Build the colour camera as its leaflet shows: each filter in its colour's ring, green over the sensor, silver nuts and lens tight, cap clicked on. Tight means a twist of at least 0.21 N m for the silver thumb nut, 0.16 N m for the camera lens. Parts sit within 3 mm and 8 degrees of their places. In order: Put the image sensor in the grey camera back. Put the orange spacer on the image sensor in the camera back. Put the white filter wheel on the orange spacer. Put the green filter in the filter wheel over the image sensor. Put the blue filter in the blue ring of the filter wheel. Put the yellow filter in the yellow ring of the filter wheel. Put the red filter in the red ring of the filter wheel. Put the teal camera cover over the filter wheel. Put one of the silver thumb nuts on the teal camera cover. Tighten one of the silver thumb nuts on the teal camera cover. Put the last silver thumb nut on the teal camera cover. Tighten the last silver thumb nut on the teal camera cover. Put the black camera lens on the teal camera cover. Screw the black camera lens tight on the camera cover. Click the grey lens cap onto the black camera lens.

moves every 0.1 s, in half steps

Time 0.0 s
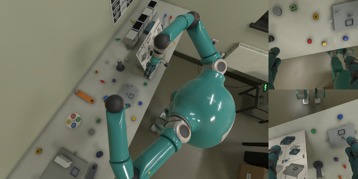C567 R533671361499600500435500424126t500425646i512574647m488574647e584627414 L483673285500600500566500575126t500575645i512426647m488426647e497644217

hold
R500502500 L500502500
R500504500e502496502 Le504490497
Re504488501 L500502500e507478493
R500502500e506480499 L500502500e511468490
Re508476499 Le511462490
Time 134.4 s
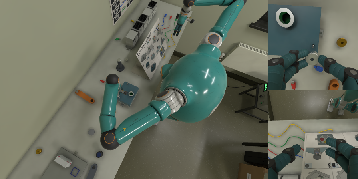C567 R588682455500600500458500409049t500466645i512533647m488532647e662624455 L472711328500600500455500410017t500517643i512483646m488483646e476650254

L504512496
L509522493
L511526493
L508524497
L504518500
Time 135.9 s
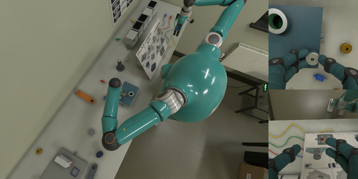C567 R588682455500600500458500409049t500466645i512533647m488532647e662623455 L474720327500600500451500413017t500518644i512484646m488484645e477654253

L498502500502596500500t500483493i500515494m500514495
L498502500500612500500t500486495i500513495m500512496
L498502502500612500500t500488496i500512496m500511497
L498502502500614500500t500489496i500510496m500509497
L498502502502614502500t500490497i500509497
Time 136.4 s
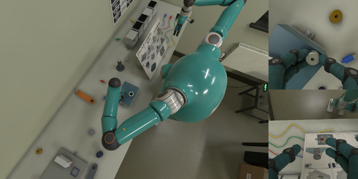C567 R588682455500600500458500409049t500466645i512533647m488532647e662623455 L474720328500600500400500501018t500519644i512483646m488483646e477654254

L498502502502614502500t500491497m500508497e498490504
L498502502500614500500i500509497
L500502502500614500500m500507497
L500502502502614500500t500492498m500507498
L500502502502614500500i500508498
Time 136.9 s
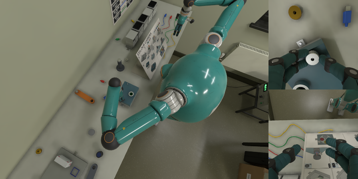C567 R588682455500600500458500409049t500466645i512533647m488532647e662624455 L474720328500600500454500589018t500519645i512483646m488483646e476653254

L500502502502614500500
L500502502502614502500
L502502500502614502500i500508497
L502502500500614500500
L502502500500612500500
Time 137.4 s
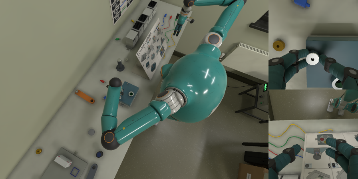C567 R588682455500600500458500409049t500466645i512533647m488532647e662624455 L475720328500600500557500582019t500519645i512483646m488483646e476652254

L502502500500614500500
L502502498500614500500
L500502498502614500500
L500502498502614500500
L500502498500614500500e500494500
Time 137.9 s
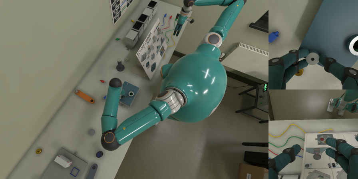C567 R588682455500600500458500409049t500466645i512533647m488532647e662624455 L475720327500600500599500487019t500519645i512483646m488483646e477651254

L500502498500614500500
L500502498500614500500
L500502498500614500500t500494498i500505499m500505499
L498502498500614500500t500498499i500502499m500502499
L498502498500606500500t500501500i500499500m500499500
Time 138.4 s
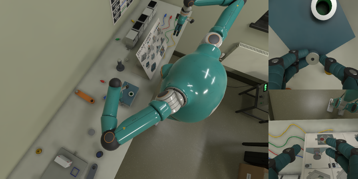C567 R588682455500600500458500409049t500466645i512533647m488532647e662623455 L475720327500600500536500407020t500520645i512482646m488483646e477650254

L498502498500564500500t500502500i500498500m500498500
L500502500500522500500t500503500i500497500m500497500
Lt500503500m500497500
L500500500t500502500
L500500500500492500500i500499500
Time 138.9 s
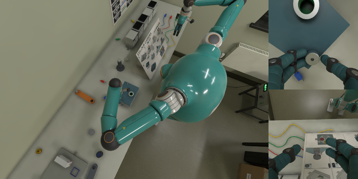C567 R588682455500600500458500409049t500466645i512533647m488532647e662623455 L475721327500600500518500402027t500523645i512479646m488479646e477650254

L500496500500450500500i500498500m500498500
L500494500500406500500t500501500e500492502
L502496502500388500500
L502498502500384500500
L500500502498382500500
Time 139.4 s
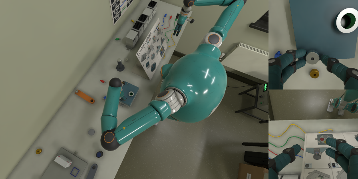C567 R588682455500600500458500409049t500466645i512533647m488532647e662624455 L475720327500600500589500455029t500524645i512477646m488477646e477649254

L500500502498382498500
L500500502500384500500
L500502502500384500500
L500500502500384500500
L498500502500382500500
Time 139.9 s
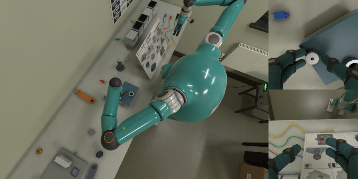C567 R588682455500600500458500409049t500466645i512533647m488532647e662624455 L475720328500600500580500560029t500524645i512477646m488477646e476651254

L498500500498382500500
L498500500498384500500e498498502
L498500500500384500500
L498500500500384500500
L498500500498384500500
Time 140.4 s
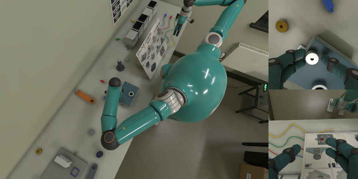C567 R588682455500600500458500409049t500466645i512533647m488532647e662623455 L474720328500600500481500598029t500524645i512477646m488477646e476652254

L500500498498382500500
L500500498500382500500
L498500498500384500500
L498500498500384500500
L500500500500384498500
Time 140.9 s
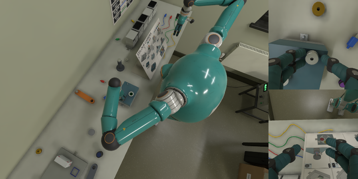C567 R588682455500600500458500409049t500466645i512533647m488532647e662623455 L474720328500600500403500526029t500524645i512477646m488477646e477653254

L500500500500384498500
L500500498498382500500e500496500
L502500498498382500500
L502500500500384500500t500496500i500503500m500503500
L502504498500384498500i500504500m500504500
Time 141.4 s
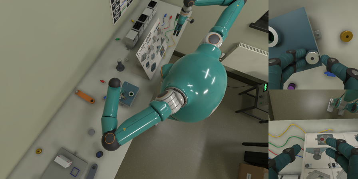C567 R588682455500600500458500409049t500466645i512533647m488532647e662623455 L474720327500600500435500424026t500522645i512478646m488479646e477653253

L500504498500392500500t500496500
L500502500498432500500t500496500i500504500m500504500
Lt500496500i500499500m500504500
L500500500500496500500t500501500m500504500
Lt500498499i500502500m500501500
